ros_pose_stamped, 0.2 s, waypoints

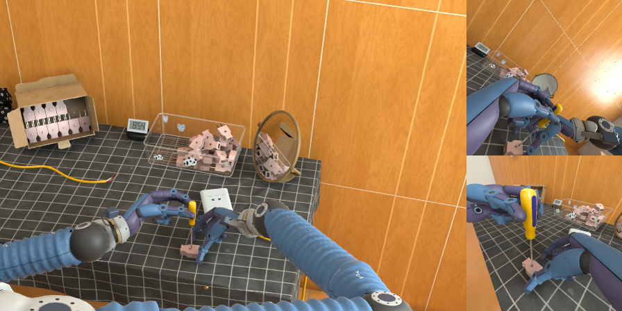R 675 -294 627, -31 56 -77, 88 47 -1, 37, tips 15 4 144, 15 78 142, 6 35 80, -9 31 70. L 667 -274 750, 19 -98 -2, -98 -19 -4, 13, tips 17 -27 145, 24 -55 142, 7 -54 142, -9 -29 61. Camera -521 -616 1936, 76 15 -64, 23 -97 3
right_pose: {position: {x: 0.6754, y: -0.2937, z: 0.6273}, orientation: {x: -0.483, y: -0.806, z: -0.173, w: 0.295}}
right_gripper: {position: 0.0372}
right_thumb: {thumb_x: 0.0154, thumb_y: 0.0040, thumb_z: 0.1437}
right_index: {index_x: 0.0153, index_y: 0.0775, index_z: 0.1425}
right_middle: {middle_x: 0.0064, middle_y: 0.0347, middle_z: 0.0796}
right_ring: {ring_x: -0.0089, ring_y: 0.0313, ring_z: 0.0702}
left_pose: {position: {x: 0.6674, y: -0.2738, z: 0.7498}, orientation: {x: 0.543, y: -0.466, z: 0.547, w: 0.435}}
left_gripper: {position: 0.0131}
left_thumb: {thumb_x: 0.0169, thumb_y: -0.0267, thumb_z: 0.1448}
left_index: {index_x: 0.0238, index_y: -0.0552, index_z: 0.1423}
left_middle: {middle_x: 0.0070, middle_y: -0.0545, middle_z: 0.1424}
left_ring: {ring_x: -0.0088, ring_y: -0.0290, ring_z: 0.0614}

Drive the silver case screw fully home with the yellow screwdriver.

right_pose: {position: {x: 0.6760, y: -0.2932, z: 0.6280}, orientation: {x: -0.483, y: -0.806, z: -0.173, w: 0.295}}
right_gripper: {position: 0.0363}
right_thumb: {thumb_x: 0.0150, thumb_y: 0.0039, thumb_z: 0.1436}
right_index: {index_x: 0.0154, index_y: 0.0776, index_z: 0.1425}
right_middle: {middle_x: 0.0065, middle_y: 0.0345, middle_z: 0.0804}
right_ring: {ring_x: -0.0089, ring_y: 0.0314, ring_z: 0.0689}
left_pose: {position: {x: 0.6660, y: -0.2760, z: 0.7498}, orientation: {x: 0.644, y: -0.302, z: 0.645, w: 0.278}}
left_gripper: {position: 0.0001}
left_thumb: {thumb_x: 0.0183, thumb_y: -0.0565, thumb_z: 0.1414}
left_index: {index_x: 0.0213, index_y: -0.0401, index_z: 0.1363}
left_middle: {middle_x: 0.0053, middle_y: -0.0419, middle_z: 0.1352}
left_ring: {ring_x: -0.0088, ring_y: -0.0294, ring_z: 0.0611}
